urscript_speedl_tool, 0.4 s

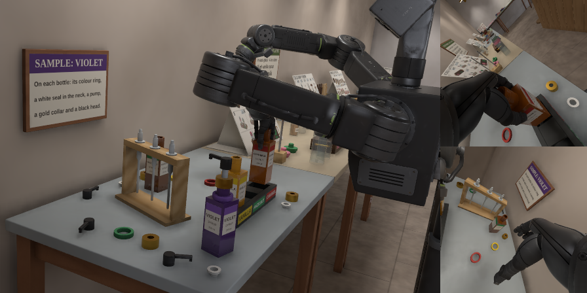R 36 165 1345, 0 100 0, -93 0 -36, 81, tips 13 -10 103, 18 89 104, 3 90 105, -11 90 102, -24 88 86. L 152 285 1233, 1 100 0, -46 0 -89, 45, tips 13 -11 104, 17 -68 105, 3 -68 105, -11 -68 102, -23 -64 92. Base. Camera 1249, 2 24 97, 100 -9 0

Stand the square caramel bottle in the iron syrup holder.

speedl(in_tool([0.000, 0.000, 0.000, 0.00, 0.00, 0.00]), a=5) # right
rq_move(0) # right
set_thumb([0.000, 0.000, 0.000]) # right
set_index([0.000, 0.000, 0.000]) # right
set_middle([0.000, 0.000, 0.000]) # right
set_ring([0.000, 0.000, 0.000]) # right
set_little([0.000, 0.000, 0.000]) # right
speedl(in_tool([-0.001, 0.000, 0.072, 0.00, 0.00, 0.00]), a=5) # left
rq_move(160) # left
set_thumb([0.000, 0.000, 0.000]) # left
set_index([0.000, 0.000, 0.000]) # left
set_middle([0.000, 0.000, 0.000]) # left
set_ring([0.000, 0.000, 0.000]) # left
set_little([0.000, 0.000, 0.000]) # left
set_base([0.000, 0.000, 0.000])
